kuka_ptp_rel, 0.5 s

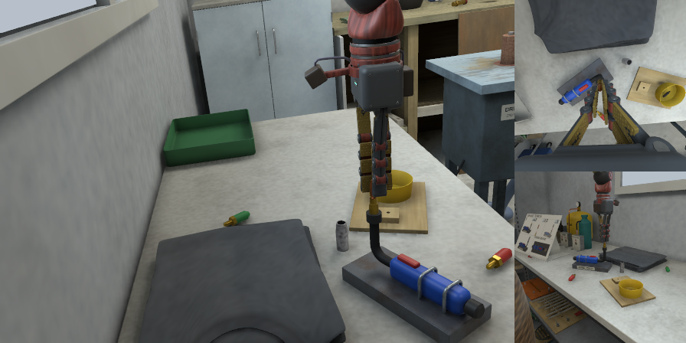R joints 6 40 1 93 0 45 -159, 680 -64 949, 0 0 -100, -44 -90 0, 7. Torso joints 250. Camera 1091 444 1264, -37 -84 -40, -89 45 -12

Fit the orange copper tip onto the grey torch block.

PTP_REL {A1 -0.29, A2 0.06, A3 0.55, A4 -0.94, A5 -0.06, A6 0.34, A7 30.74}
GRIP(0.1)
